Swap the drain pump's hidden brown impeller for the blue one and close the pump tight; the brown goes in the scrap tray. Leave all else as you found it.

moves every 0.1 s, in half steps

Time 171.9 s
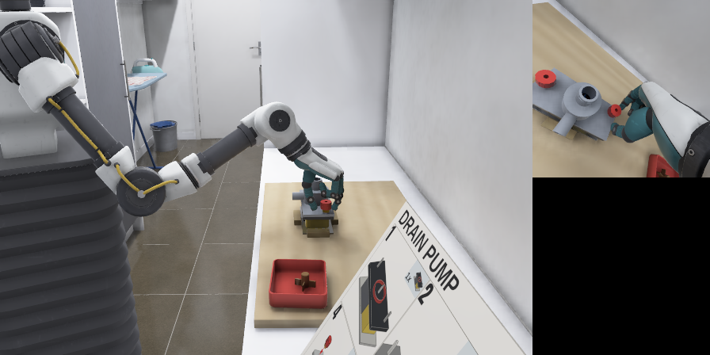C519 R530601490500600500600500499016t516526624i515569626m506544574r490540566l478539559e432584476

R537496526
R509494556i500499500
R474496556t502501500i500501500
R457496522t507505500
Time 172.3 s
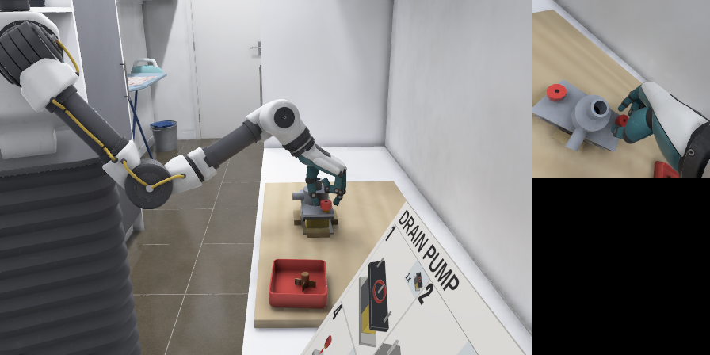C519 R530601498500600500600500499017t514524624i515568625m506544574r490540566l478539559e434583484

R457496476
R487496445t501501500
R518498444
R535500479t499500500i499491499
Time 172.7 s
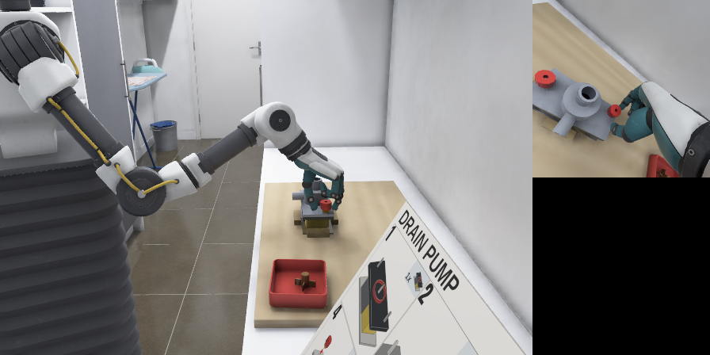C519 R530601490500600500600500499016t516526624i515570626m506544574r490540566l478539559e432584476

R536496527
R507496556i500499500
R476494556
R458496521t506505500
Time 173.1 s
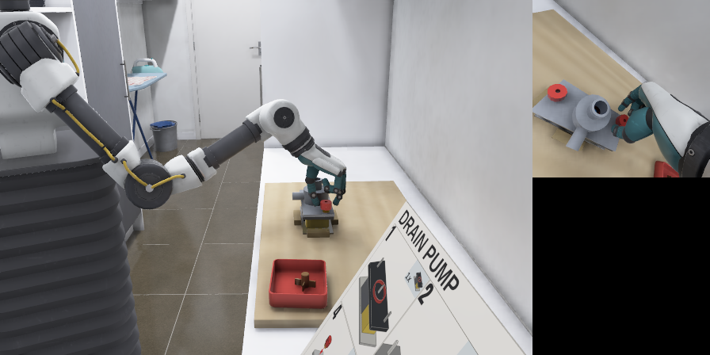C519 R530601498500600500600500499016t514524625i515568626m506544574r490540566l478539559e434583484

R459496475
R487498445t501500500
R518498444
R535500479i499492499
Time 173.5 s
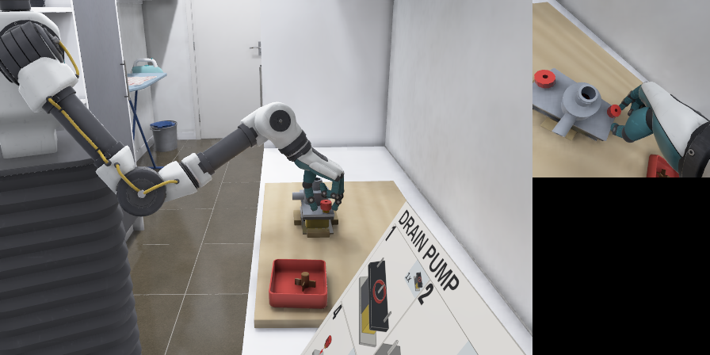C519 R530601490500600500600500499016t515525625i515569626m506544574r490540566l478539559e432584476

R536496527
R507494556i500499500
R476494556
R457496522t506505500
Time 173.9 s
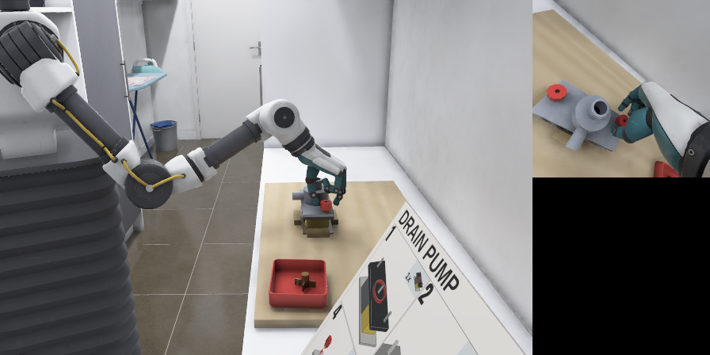C519 R530601498500600500600500499017t515524625i515568626m506544574r490540566l478539559e434583484

R457498476t502503500
R487498443t500501500
R518498442
R537500476i499492498
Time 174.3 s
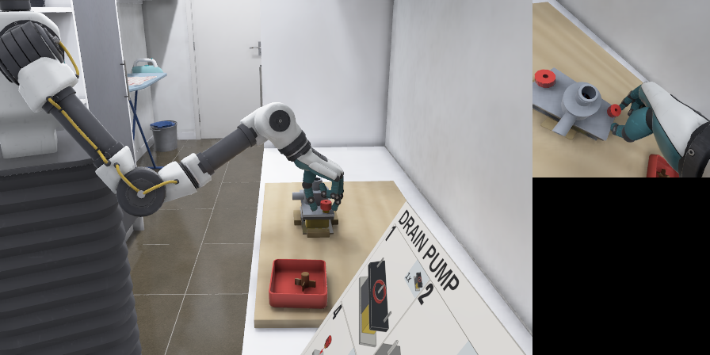C519 R530601489500600500600500499016t515525625i515569626m506544574r490540566l478539559e432584476

R537496526
R508494558
R476494558
R457496522t506505499i500501500
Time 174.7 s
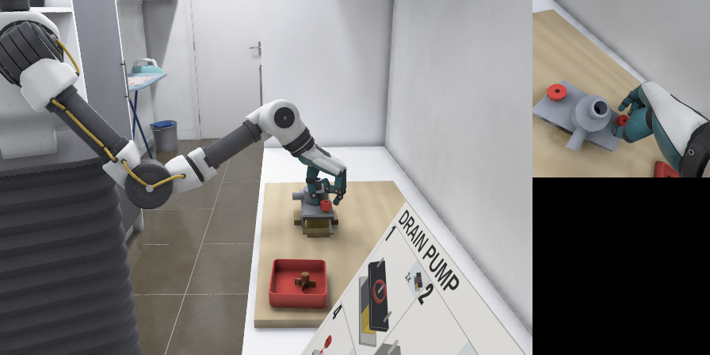C519 R530601498500600500600500499016t514524625i515568625m506544574r490540566l478539559e434583484

R457498478
R487498458
R517498461t500499500i499498500
R521498475i499493500
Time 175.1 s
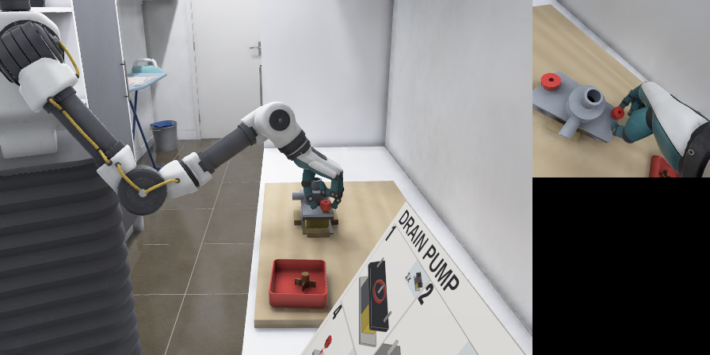C519 R530601492500600500600500499016t515526624i515570625m506544574r490540566l478539559e432584478

Ri499495500
Ri500499500
hold
hold
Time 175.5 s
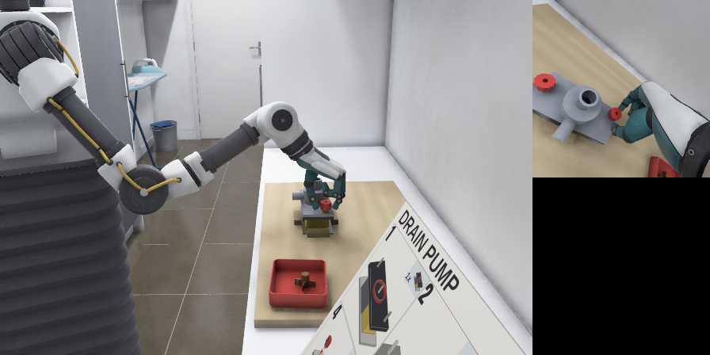C519 R530601492500600500600500499016t515525624i515568626m506544574r490540566l478539559e433584478

hold
R513498507
R522496518
R505496536
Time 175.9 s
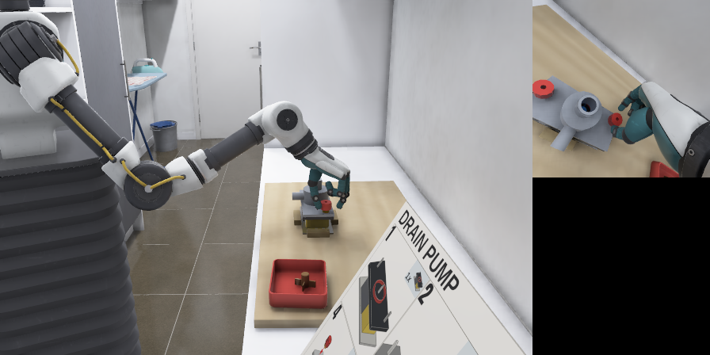C519 R533601493500600500600500499020t512521624i515568626m506544574r490540566l478539559e435582480

R478496544
R460496519t504506500
R459496477t501502500
R486498448
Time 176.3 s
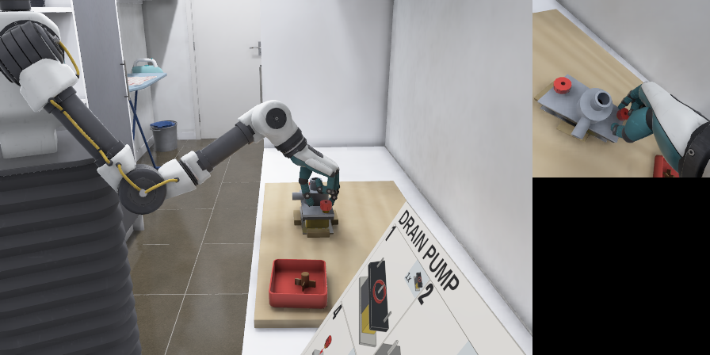C519 R527601496501600500600499499018t515526624i516574626m506544574r490540566l478539559e431585482

R518498444
R535498477i499492499
R537494526
R509496556i500499500
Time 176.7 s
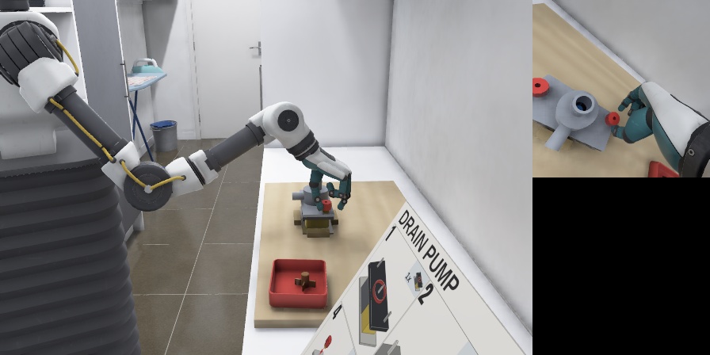C519 R533601493500600500600500499019t511521624i515568625m506544574r490540566l478539559e435582479

R476496556
R457496522t506506500
R458496480
R488498468t500501500
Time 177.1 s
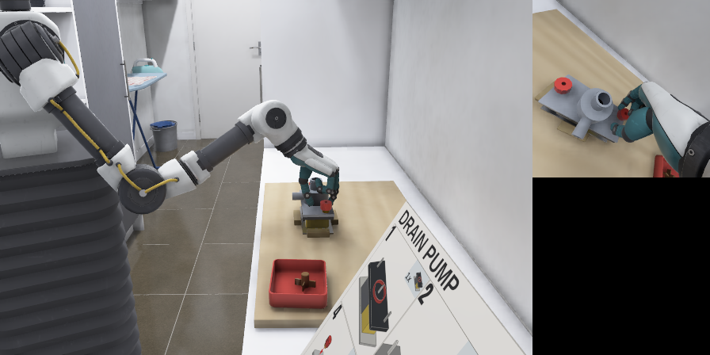C519 R527601496501600501600499499016t516526624i517572626m506544574r490540566l478539559e431585482

R516498478500494500500i499498499
R521498485498464501500t499499500
R510498493500430500500i498497499
R500496500500410500500i500499500
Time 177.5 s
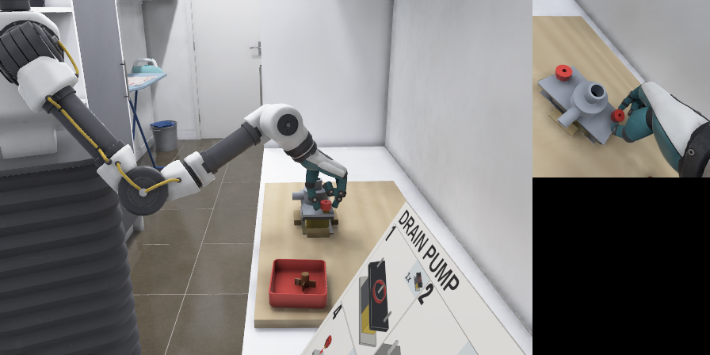C519 R530602493500600500595500531015t515525624i515568625m506544574r490540566l478539559e434583474

R497494505500404500500
R497494505500404500500
R497494505502408499500
R497494503504440499500
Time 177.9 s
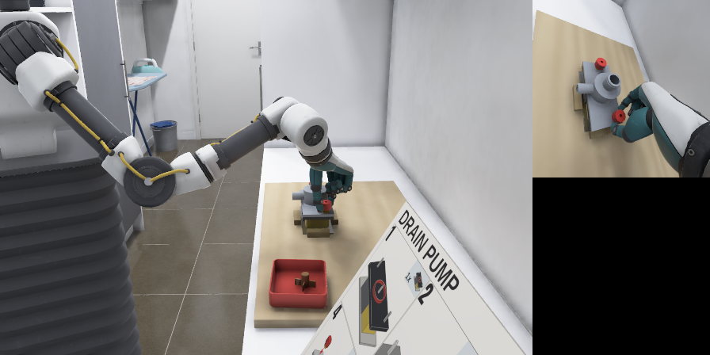C519 R530602494500600499558501581015t515525624i515568625m506544574r490540566l478539559e441575465

hold
hold
R496494501500500500500
R498496501
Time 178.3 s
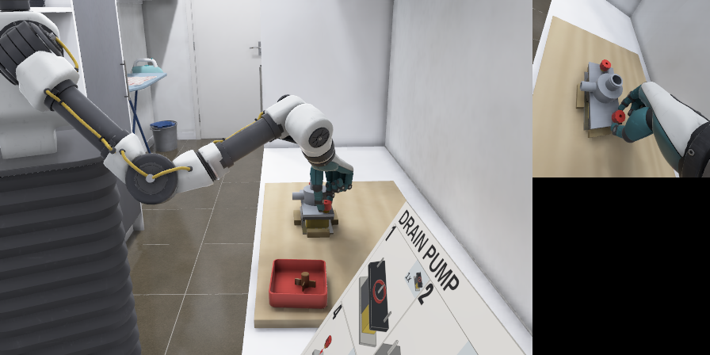C519 R530601494500600500554500584015t515525624i515568625m506544574r490540566l478539559e443574464

hold
hold
R498496501500502500500t500505500i500496500
R497496499500504500500
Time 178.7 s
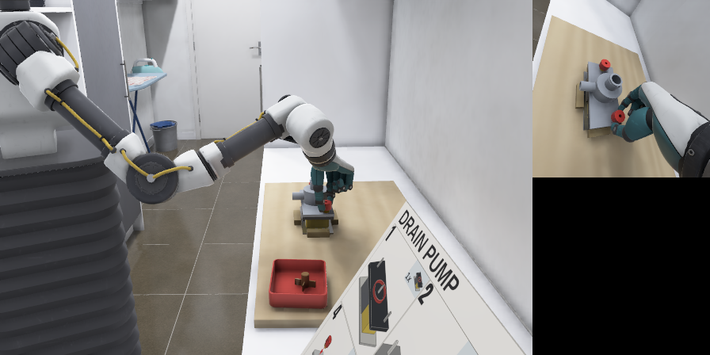C519 R530601494500600500555500583012t515528624i516566625m506544574r490540566l478539559e443573464

R497496499500506500500t500505500i500496500
R498496501500506500500t500505500i499500500
R498496501500508500500t500505499i500494499l501500500
R498498501500514500500t501516495i502483495m500500498r500500498l501500499
